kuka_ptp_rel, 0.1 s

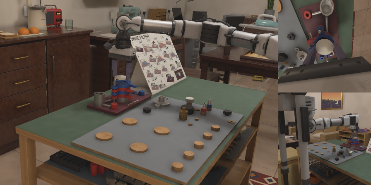R joints 21 93 -89 54 -88 93 -56, 907 78 128, 0 0 -100, 100 1 0, 57. Torso joints 594. Base. Camera 153 1233 497, 47 -83 -31, -86 -51 6

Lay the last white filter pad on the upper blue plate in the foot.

PTP_REL {A1 0.04, A2 -0.36, A3 -0.23, A4 0.11, A5 -0.17, A6 -0.40, A7 0.06}
GRIP(55.3)
